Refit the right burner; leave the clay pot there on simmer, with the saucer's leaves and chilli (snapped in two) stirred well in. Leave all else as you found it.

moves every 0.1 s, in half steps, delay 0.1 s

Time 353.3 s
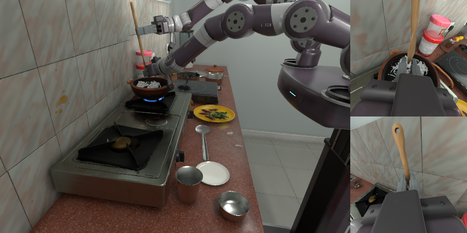C527 R461522492409518463462500592011e570477489 L469566491443538573579500561014e549505415

hold
hold
hold
hold
hold
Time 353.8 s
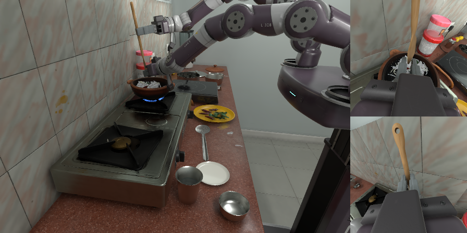C527 R461522492409518463462500592011e570477489 L469566491443538573579500561014e549505415

hold
hold
hold
L507510495
L509522491
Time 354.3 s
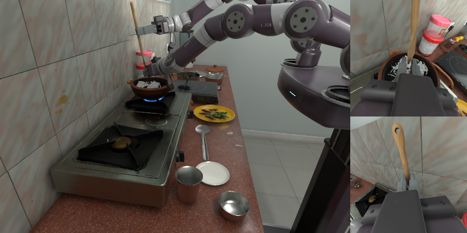C527 R461522492409518463462500592011e570477489 L469566491443538573579500561014e549505415

L510528487
L508526487
L507516493
hold
hold
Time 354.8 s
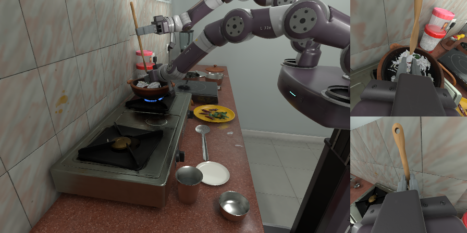C527 R461522492409518463462500592011e570477489 L470572489443538573579500561014e549508415

L503498496
hold
hold
hold
L505498497
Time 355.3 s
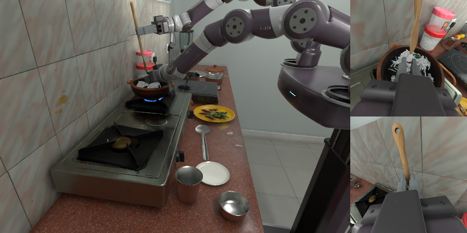C527 R461522492409518463462500592011e570477489 L470573489443538573579500562014e549509415

hold
L503498496
hold
L503498496
hold
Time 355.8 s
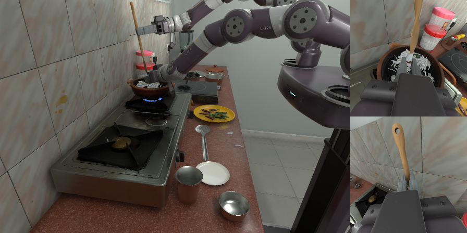C527 R461522492409518463462500592011e570477489 L471573489443538573579500562014e549508415

hold
hold
hold
hold
hold
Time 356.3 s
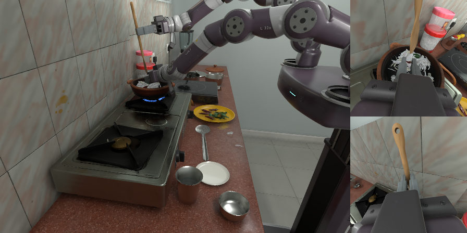C527 R461522492409518463462500592011e570477489 L471573489443538573579500562014e549508415

hold
hold
hold
hold
hold
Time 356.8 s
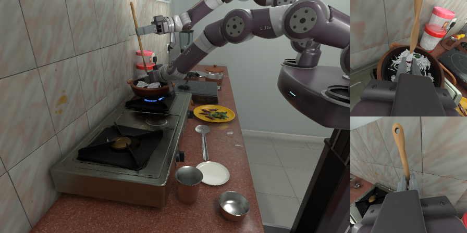C527 R461522492409518463462500592011e570477489 L471573489443538573579500562014e549508415

hold
hold
L503498496500500500496
hold
hold
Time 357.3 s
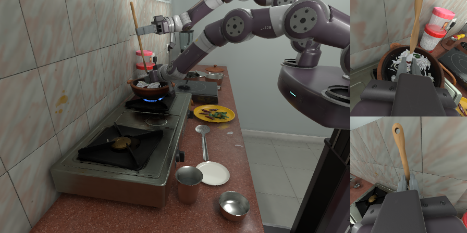C527 R461522492409518463462500592011e570477489 L471573489443538573579500562014e549508415

L502496498502500500497
R503498496
L503498496500500502503
hold
L502496498500500500500
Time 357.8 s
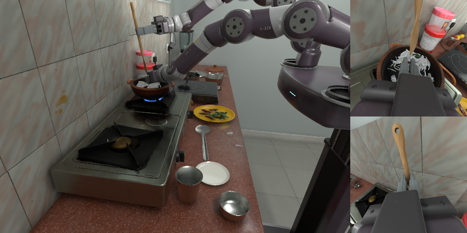C527 R461522492409518463462500592011e570477489 L470573489443537573579500562009e549509415

L502496498
hold
hold
hold
hold
